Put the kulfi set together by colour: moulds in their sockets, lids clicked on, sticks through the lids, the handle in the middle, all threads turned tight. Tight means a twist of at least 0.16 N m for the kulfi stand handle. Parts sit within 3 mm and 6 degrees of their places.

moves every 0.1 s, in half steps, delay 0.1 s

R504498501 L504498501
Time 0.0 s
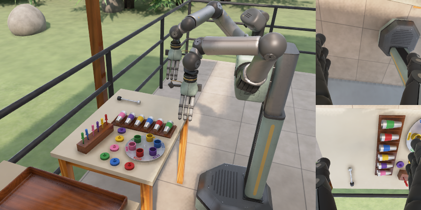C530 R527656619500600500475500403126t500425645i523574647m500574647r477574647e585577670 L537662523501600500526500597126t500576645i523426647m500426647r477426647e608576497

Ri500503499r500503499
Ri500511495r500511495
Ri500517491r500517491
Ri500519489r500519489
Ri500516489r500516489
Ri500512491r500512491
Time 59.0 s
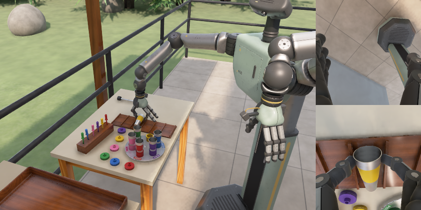C530 R475729615500600499594500467037t500471645i523599632m500526646r477599632e530613646 L585634425501600500476500597126t500576645i523426647m500426647r477426647e659548436

R503404499i500499501r500499501
R504416491500494500500
R507442481500486500500
R514462465498476499500
R519474447496468499500
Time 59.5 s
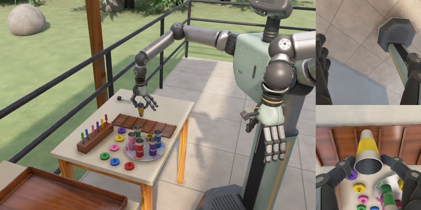C530 R476709612499600499597501474037t500471645i523598633m500526646r477598633e532603650 L585634425501600500476500597126t500576645i523426647m500426647r477426647e659548436

R520484439496464499500
R519488441496462500500e489484474
R520490443496462500500e489486474
R519490447496464500500
R519492447496464499500
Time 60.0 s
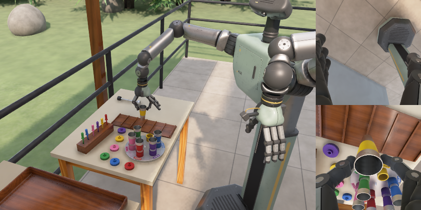C530 R481705595500600495599500512037t500471645i523598633m500526646r477598633e529599645 L585634425501600500476500597126t500576645i523426647m500426647r477426647e659548436

R519494447496464499500
R517494446494464498500
R518496449494464498500
R519496447496464499500
R519496445496464499500
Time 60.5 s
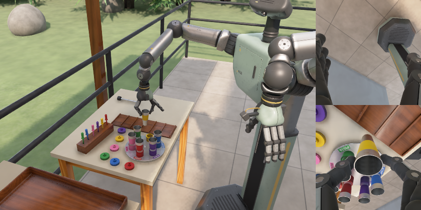C530 R486705582504600492591500542037t500471645i523598633m500526646r477598633e526598637 L585634425501600500476500597126t500576645i523426647m500426647r477426647e659548436

R521496442496464499500
R520496439496464499500
R518498445496470499500e489492453
R514500458497478497500
R508500480498488499500
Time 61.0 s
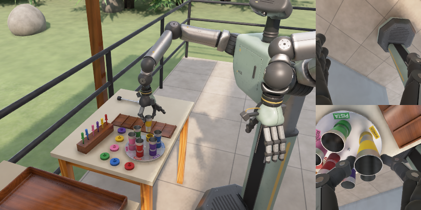C530 R491704566508599491573500569037t500471645i523598633m500526646r477598633e523597625 L585634424501600500476500597126t500576645i523426647m500426647r477426647e659548436

hold
R503498503
R503498503500500500500
R501500503t500503499i500499501m500496499r500499501
R504512500i500497502r500497502
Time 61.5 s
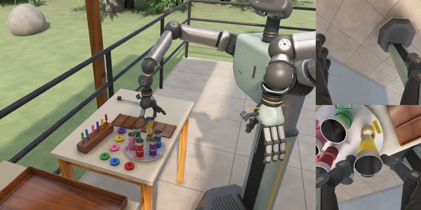C530 R491704564509599491570500571037t500471645i523597633m500526646r477597633e523597625 L585634425501600500476500597126t500576645i523426647m500426647r477426647e659548436

R509524499i500496503m500495499r500496503
R507528503i500496503r500496503
R503528503i500497502r500497502
R499530502499500497500i500497502r500497502
R497530501500500496500
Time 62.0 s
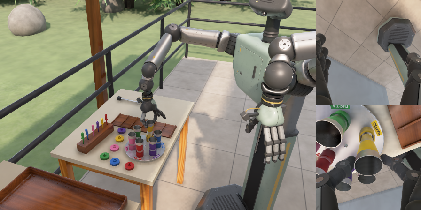C530 R492711564509599491570500571036t500472645i523593637m500526646r477592637e522602623 L585634425501600500476500597126t500576645i523426647m500426647r477426647e659548436

R499526502
R502520501
R502510501500500500500
hold
hold
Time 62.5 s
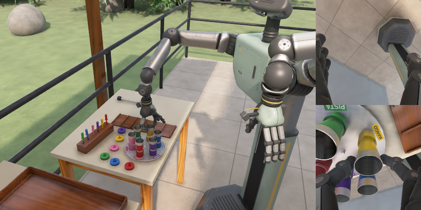C530 R492717564511599491570498571036t500472645i523591638m500526646r477591638e521605621 L585634425501600500476500597126t500576645i523426647m500426647r477426647e659548436

hold
Rm500497500
Rt500501500m500499500
Rt500499500m500501500
hold
Rt500499500m500501500
Rt500498500m500501500
Rt500496500m500503500
Rt500493500i500504497m500507500r500504497
Rt500490500i500507495m500510500r500507495
Rt500492500i500509494r500509494
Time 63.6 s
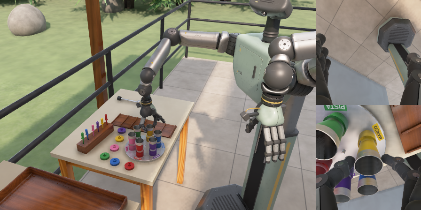C530 R492717564511599491570498571050t500465645i523595636m500533647r477595636e522605621 L585634425501600500476500597126t500576645i523426647m500426647r477426647e659548436

Ri500507495r500507495
Ri500504496r500504496
R501496503
R502480505500504500500r500502498
R502464512500510500500
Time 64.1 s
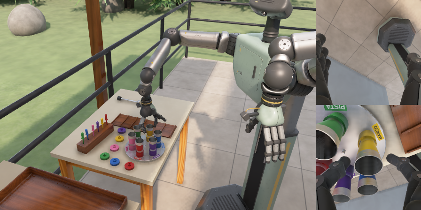C530 R492715564511599491571498570060t500460645i523601630m500538647r477602630e522604622 L585634424501600500476500597126t500576645i523426647m500426647r477426647e659548436

R492464527500520500500
R479474541500532500500i500501500
R472490545500538500500
R468500543499538502500
R466506538501538503500
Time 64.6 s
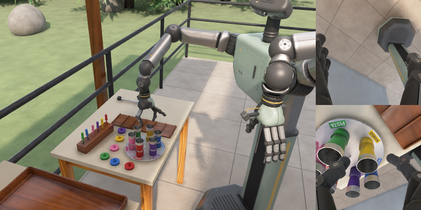C530 R485710573508599489588499547060t500460645i523603629m500538647r477603629e524603631 L585634425501600500476500597126t500576645i523426647m500426647r477426647e659548436

R467510534502538501500
R466512532502538501500
R467512530499538502500
R467512528499538502500
R467514528502538501500
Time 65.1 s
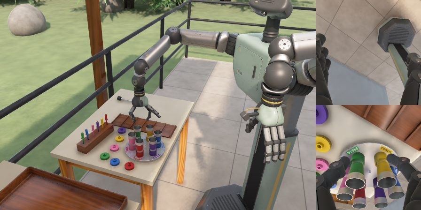C530 R475714582503599487599499512060t500460645i523603629m500538647r477603629e525607634 L585634425501600500476500597126t500576645i523426647m500426647r477426647e659548436

R466514525502538501500
R465514523501538503500
R468516522501538503500e496512488
R466516521500538500500e495518481
R464516520500538500500e494526478
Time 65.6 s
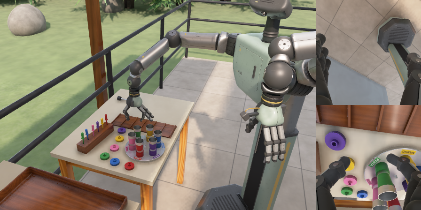C530 R465718588498599488597499476060t500460645i523603629m500538647r477603629e524612632 L585634425501600500476500597126t500576645i523426647m500426647r477426647e659548436

R463520518502538501500e494528472
R461520517501538503500e492528465 Le494498498
R458520514501538503500
R455520506502538501500
R457526496502536501500
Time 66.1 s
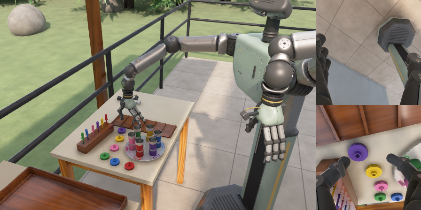C530 R455724592495599490584499445060t500460645i523603629m500538647r477603629e522620621 L585634425501600500476500597126t500576645i523426647m500426647r477426647e659548436

R465518486501530503500
R476512484501522503500
R489502489
R499498497500504500500
hold
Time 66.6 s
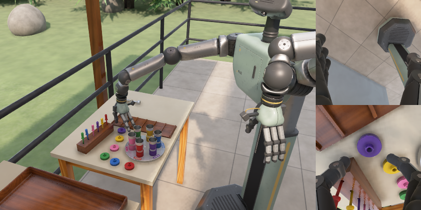C530 R447728589493599492571500429060t500460645i523603629m500538647r477603629e522627607 L585634424501600500476500597126t500576645i523426647m500426647r477426647e659548436

hold
hold
hold
R506498502
R507496503
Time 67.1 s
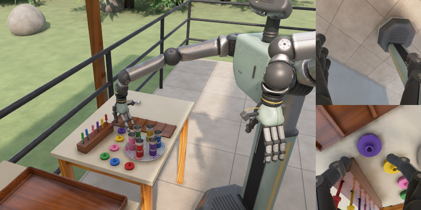C530 R447728589493599492571500429060t500460645i523603629m500538647r477603629e522627607 L585634425501600500476500597126t500576645i523426647m500426647r477426647e659548436

hold
hold
hold
R506514502
R506530500
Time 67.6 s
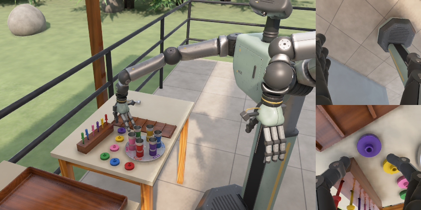C530 R448729589493599492571500429060t500460645i523603629m500538647r477603629e522628607 L585634425501600500476500597126t500576645i523426647m500426647r477426647e659548436

R506538500
R504538500
R504530501
R504518501
R506508502
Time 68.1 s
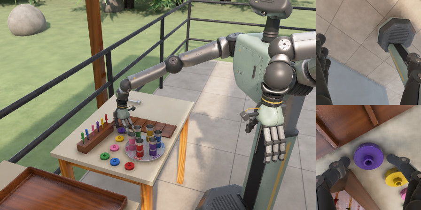C530 R448738589493599492571499429060t500460645i523603629m500538646r477603629e525637598 L585634424501600500476500597126t500576645i523426647m500426647r477426647e659548436

R506502502
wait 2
Rt500502500m500499500
Rt500505500m500495500
Rt500509500m500492500
Rt500511500m500489500
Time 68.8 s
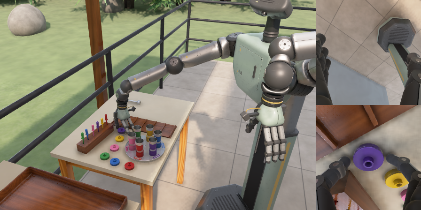C530 R448738589493599492571499429054t500463645i523603629m500535646r477603629e525637598 L585634424501600500476500597126t500576645i523426647m500426647r477426647e659548436

Rt500503500i500499501m500496500r500498501
Rt500503500i500497503m500496500r500495505
R506498502t500503499i500495504m500495499r500495504
R506474502i500495504r500494505
R507444503r500497503
